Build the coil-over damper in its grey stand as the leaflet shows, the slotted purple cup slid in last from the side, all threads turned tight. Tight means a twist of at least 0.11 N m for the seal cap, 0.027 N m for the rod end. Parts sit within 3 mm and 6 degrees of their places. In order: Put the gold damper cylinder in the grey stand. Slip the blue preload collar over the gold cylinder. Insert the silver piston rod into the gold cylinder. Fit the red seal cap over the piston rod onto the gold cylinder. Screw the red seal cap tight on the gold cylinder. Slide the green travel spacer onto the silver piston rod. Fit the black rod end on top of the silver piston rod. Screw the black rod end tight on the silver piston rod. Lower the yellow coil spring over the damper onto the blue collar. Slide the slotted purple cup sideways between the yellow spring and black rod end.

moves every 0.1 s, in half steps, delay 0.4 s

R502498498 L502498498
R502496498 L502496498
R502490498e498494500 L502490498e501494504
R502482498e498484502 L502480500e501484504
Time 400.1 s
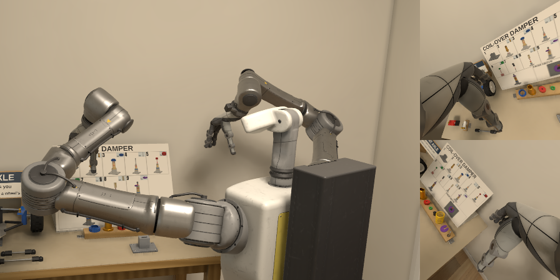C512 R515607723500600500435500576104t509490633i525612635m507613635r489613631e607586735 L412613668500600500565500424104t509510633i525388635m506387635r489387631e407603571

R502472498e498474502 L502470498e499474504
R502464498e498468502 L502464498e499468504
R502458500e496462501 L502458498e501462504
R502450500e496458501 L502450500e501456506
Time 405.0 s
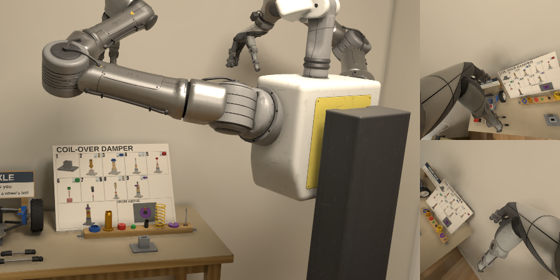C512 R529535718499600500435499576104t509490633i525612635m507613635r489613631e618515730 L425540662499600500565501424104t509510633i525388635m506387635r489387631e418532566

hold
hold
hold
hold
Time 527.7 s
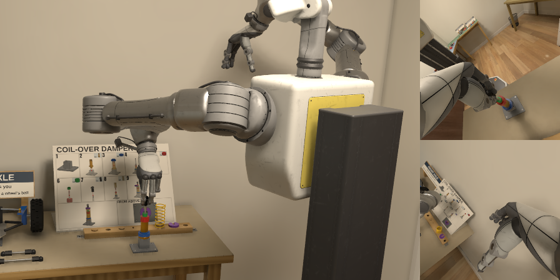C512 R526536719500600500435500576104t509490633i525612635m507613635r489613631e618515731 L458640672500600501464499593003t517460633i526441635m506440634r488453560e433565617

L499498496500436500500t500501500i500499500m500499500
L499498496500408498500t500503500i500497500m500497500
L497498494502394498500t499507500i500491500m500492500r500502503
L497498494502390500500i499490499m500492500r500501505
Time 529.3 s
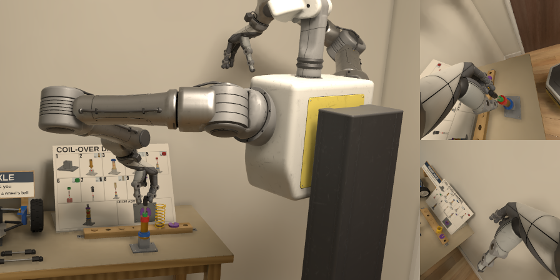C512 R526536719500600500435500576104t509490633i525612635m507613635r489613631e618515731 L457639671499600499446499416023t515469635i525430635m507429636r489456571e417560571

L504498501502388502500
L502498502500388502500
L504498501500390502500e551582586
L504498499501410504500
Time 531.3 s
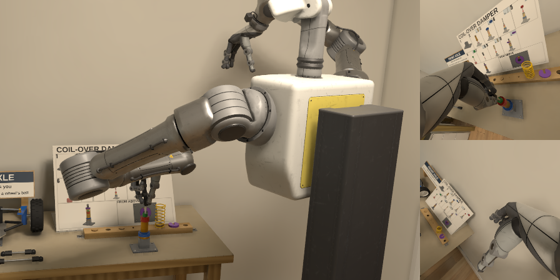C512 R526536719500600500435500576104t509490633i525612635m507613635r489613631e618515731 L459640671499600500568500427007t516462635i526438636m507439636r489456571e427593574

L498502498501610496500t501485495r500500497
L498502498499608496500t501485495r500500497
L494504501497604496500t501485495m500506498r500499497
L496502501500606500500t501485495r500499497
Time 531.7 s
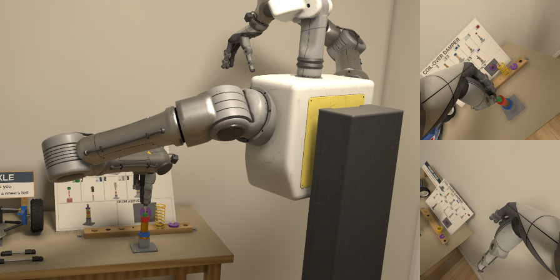C512 R526536719500600500435500576104t509490633i525612635m507613635r489613631e618515731 L458640670498600499497499400003t517458634i526438635m506441635r489456568e420574566

L502500500500612498500t501485495r500499497
L504502499498614498500t500486495
L504502499498612498500t500486495i497510496r500499498
L506504499498610498500t500486495
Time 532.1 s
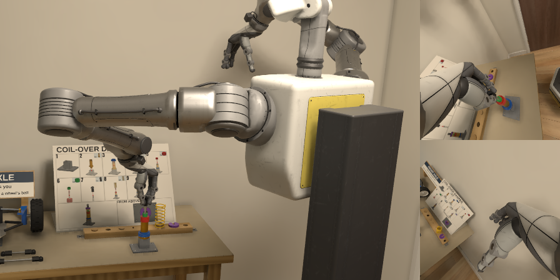C512 R526536719500600500435500576104t509490633i525612635m507613635r489613631e618515731 L457640670499600500428499430002t517458634i526438636m506441635r489456564e417554579

L506504499498610500500t500486495r500499499
L504504499496610503500t500486494
L504504499496612503500t500486494
L504502497496610503500t500485494
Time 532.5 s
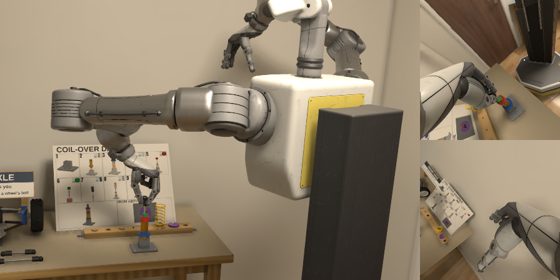C512 R526536719500600500435500576104t509490633i525612635m507613635r489613631e618515731 L457640671499600502400499495002t517458634i526438636m506441635r489455561e420559592

L504502497498590502500t500485495m500504498
L502502498498548502500t500485495
L501502496498516502500t500485495
L499502496t500485495m500505498
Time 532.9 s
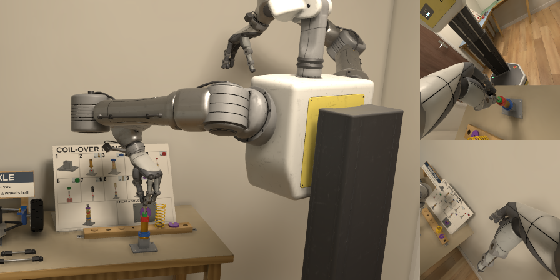C512 R526536719500600500435500576104t509490633i525612635m507613635r489613631e618515731 L458640671501600501434499575002t517459633i525438635m506442635r489454560e430563613

Lt499485495
L500496498500498500500t500492497i499505498m500503499
L500492498500492500500t500499500i500501500m500501500
L499492496500484500500t500501500i500499500m500500499
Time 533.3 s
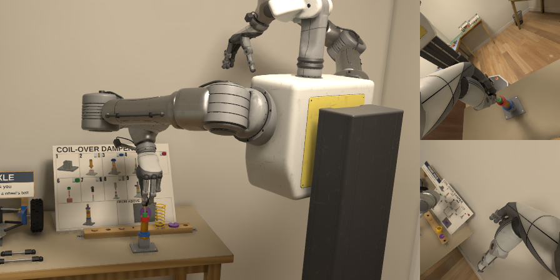C512 R526536719500600500435500576104t509490633i525612635m507613635r489613631e618515731 L458640671500600501460499592002t517458634i525438635m506441635r489454560e432563616

L499494496500474500500m500499500
L501496496500456500500t500500499
L501498496500426500500t500501500i499499500m500499500e478502459
L497498494500402500500t499504500i499496500m500495500
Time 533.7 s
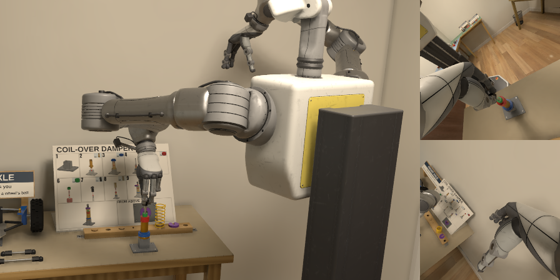C512 R526536719500600500435500576104t509490633i525612635m507613635r489613631e618515731 L458640672500600500457499590005t517460634i526437636m506441635r489454560e432563616

L497498494502392498500t498509500i499492499m500489499r500502505
L497498494502390498500i500493499m500488500r500503507e463500410
L499498494502390498500t499504500i501497500m501495500r500503507
L499498496502390498500i501501501r500501506e470486405
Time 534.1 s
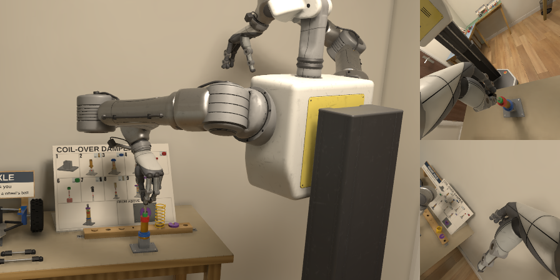C512 R526536719500600500435500576104t509490633i525612635m507613635r489613631e618515731 L458639671499600500424499565007t517461634i526435636m506439635r489454560e427563607

L501498496502390500500i500502500
L501498496502396500500i500501500
L503498495504406499500r500499501
L503500495504414499500e495518438
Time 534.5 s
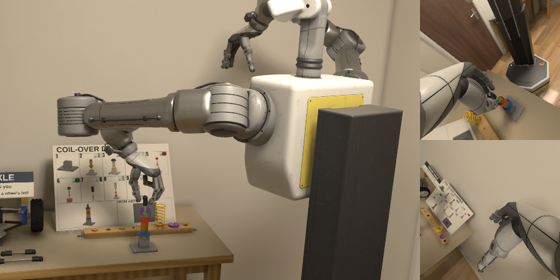C512 R526536719500600500435500576104t509490633i525612635m507613635r489613631e618515731 L458639671499600499400499491024t515469634i526428635m507429635r489457568e420562588

L507498495504416499500r500500501
L507498495504412499500
L506498497504406499500
L504500499504398499500
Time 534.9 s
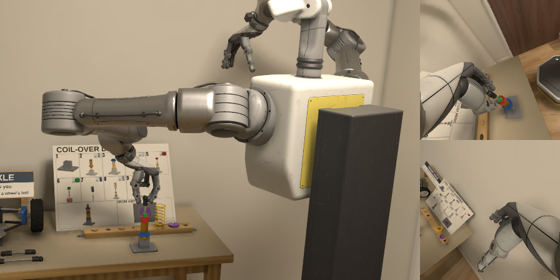C512 R526536719500600500435500576104t509490633i525612635m507613635r489613631e618515731 L457639670499600499432498427023t515469634i526430636m507429635r489457571e417559573

L504498501502392502500
L504498501502390502500
L504498501500390502500
L504498499500390502500
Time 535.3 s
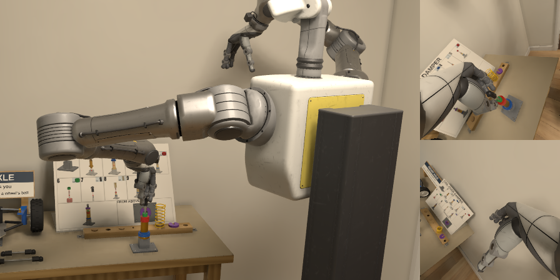C512 R526536719500600500435500576104t509490633i525612635m507613635r489613631e618515731 L458639670501600499491499400023t515469634i526430636m507429635r489457571e421579565

L504498499499410504500e550564580
L504498499499452504500
L504498497
hold
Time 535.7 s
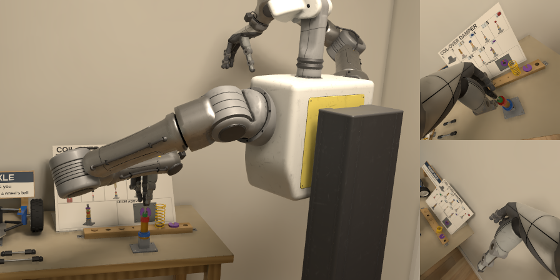C512 R526536719500600500435500576104t509490633i525612635m507613635r489613631e618515731 L458639670502600500565499424023t515469634i526430636m507430635r489457571e431599576

hold
Lt500498501i500504500m500502501
L500500500500504500500t501497501i500506500m500504501
L500500500500508500500t501496500i500506500m500505500
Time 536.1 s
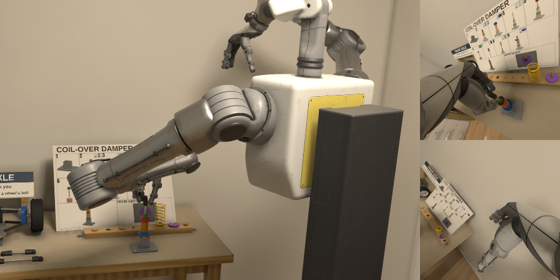C512 R526536719500600500435500576104t509490633i525612635m507613635r489613631e618515731 L459639670500600500585500447023t515469634i526430636m507430635r489457571e434603581

L500500498500510500500t501494500i500506500m500506500
L500498498500512500500t501495500i500506500m500506500
L500498498500518500500t501495500i500506500m500506500
L502498498502538500500t500499500i500507500m500506500
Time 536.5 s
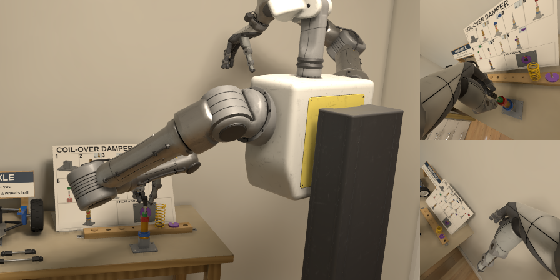C512 R526536719500600500435500576104t509490633i525612635m507613635r489613631e618515731 L459639671500600500584500446017t516466635i526434636m507432636r489457571e434603581

L499500496500570500500t501493497i499503498m499503498r500500499
L499504496500594500500t502486495i498505497m499505497r500500497
L497504496502604500500t502479493i498506496m499506496
L497502494502606498500t502482494r500500497
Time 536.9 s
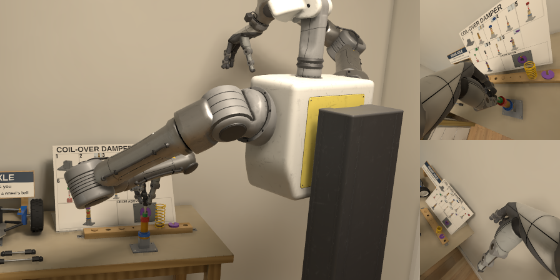C512 R526536719500600500435500576104t509490633i525612635m507613635r489613631e618515731 L459639671500600500577500436007t516463635i526440636m507438636r489457571e431600577

L499500496500606498500t501484495i498508497r500500497
L498502498500604498500t501486495i497510496r500500497
L498502500499604496500t501486495m500507497r500500497
L496504501500602498500t500486495r500499497
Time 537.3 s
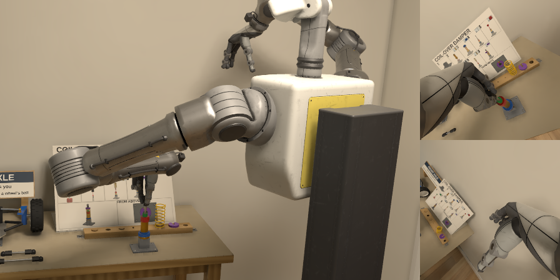C512 R526536719500600500435500576104t509490633i525612635m507613635r489613631e618515731 L458640670499600500520500402003t517459634i526440636m506439635r489457569e423584565

L496502501500602498500t500486495r500499497
L500502500500604498500t500486495m500506497r500499497
L504502499500606498500t500486495
L504502499498606498500t500486495r500499498
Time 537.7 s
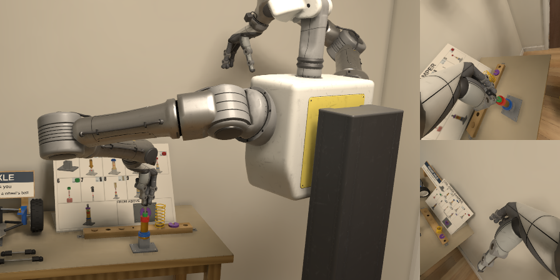C512 R526536719500600500435500576104t509490633i525612635m507613635r489613631e618515731 L458640670499600499454499411003t517459634i526440635m506440635r489457565e418566569

L504504499496606499500t500486495
L504504499496606501500t500486495r500498499
L504502499498606500500t500486495
L504504499498606502500t500486495
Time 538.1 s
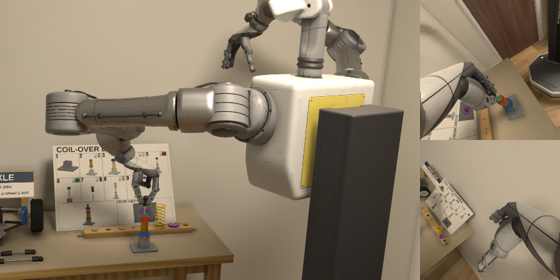C512 R526536719500600500435500576104t509490633i525612635m507613635r489613631e618515731 L457640671499600502403499475003t517459634i526440635m506440635r489455561e420562588

L504504499498606502500t500486495
L504504497496586503500t499486495
L502504498496546503500t499486495
Lt499486495
